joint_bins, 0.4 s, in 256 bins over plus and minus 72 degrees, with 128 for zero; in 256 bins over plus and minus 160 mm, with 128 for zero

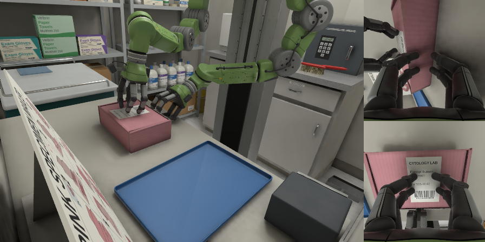R joints -26 10 44 53 134 119 -105, 571 19 970, 21 0 -98, 0 -100 0, 28, tips 18 -21 147, 18 23 147, -18 34 148, -18 -30 148. L joints -42 -46 52 77 110 52 -124, 472 42 921, 88 -1 -47, -47 0 -88, 22, tips 19 20 147, 18 -18 146, -18 -17 146, -18 20 147. Torso joints 808. Base. Camera 884 654 1279, -58 -67 -46, -77 63 5

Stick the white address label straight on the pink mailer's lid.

125 115 135 137 124 134 127 56 128 128 128 128 128 128 128 120 127 128 133 127 128 128 128 128 128 128 128 54 128 128 128 128 127 128 128 127 128 128 128 128 128 128 128 128
